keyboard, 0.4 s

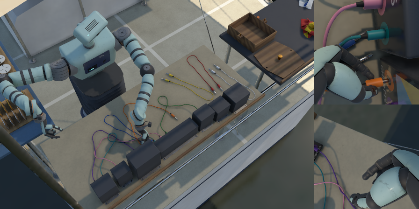R -574 1409 730, 87 50 -5, -44 71 -55, 18, tips 13 18 105, 13 61 105, 5 37 62. L -126 1586 725, -7 41 -91, -30 -88 -37, 4, tips 9 -27 104, 15 -49 105, 6 -38 53. Base. Camera 1628, -3 84 54, 100 3 0

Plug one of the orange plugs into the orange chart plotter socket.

L> z4 thumb 0 2 0 index 0 -3 0
